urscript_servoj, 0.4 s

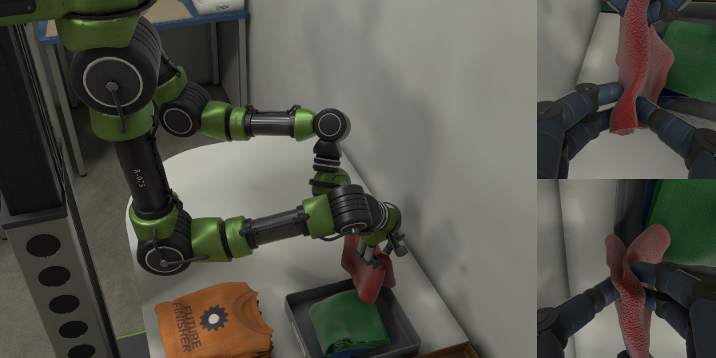R joints 13 -1 107 26 -59 152, 554 -268 207, 20 10 -97, -95 -20 -22, 4, tips 0 -10 142, 12 11 144, -12 11 144. L joints -31 20 79 37 -97 31, 534 -173 210, 37 -51 -77, -93 -20 -32, 4, tips 0 11 143, 12 -11 145, -12 -9 144. Torso joints 768. Base. Camera 62 -1002 1152, 23 72 -65, 95 -30 0
servoj([0.2268, -0.0250, 1.8712, 0.4487, -1.0318, 2.6544]) # right
rq_move(247) # right
set_thumb([0.000, -0.010, 0.142]) # right
set_index([0.012, 0.011, 0.144]) # right
set_middle([-0.012, 0.011, 0.144]) # right
servoj([-0.5483, 0.3494, 1.3771, 0.6527, -1.6868, 0.5324]) # left
rq_move(248) # left
set_thumb([0.000, 0.011, 0.143]) # left
set_index([0.012, -0.011, 0.145]) # left
set_middle([-0.012, -0.009, 0.144]) # left
set_torso([0.768])
set_base([0.000, 0.000, 0.0000])

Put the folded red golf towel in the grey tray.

servoj([0.3125, -0.0187, 1.8571, 0.4048, -0.9787, 2.7089]) # right
rq_move(255) # right
set_thumb([0.000, 0.012, 0.129]) # right
set_index([0.012, -0.008, 0.135]) # right
set_middle([-0.012, -0.008, 0.136]) # right
servoj([-0.5913, 0.5060, 1.1377, 0.6272, -1.6695, 0.3906]) # left
rq_move(255) # left
set_thumb([0.000, -0.014, 0.128]) # left
set_index([0.012, 0.009, 0.136]) # left
set_middle([-0.012, 0.010, 0.135]) # left
set_base([0.000, 0.000, 0.0001])
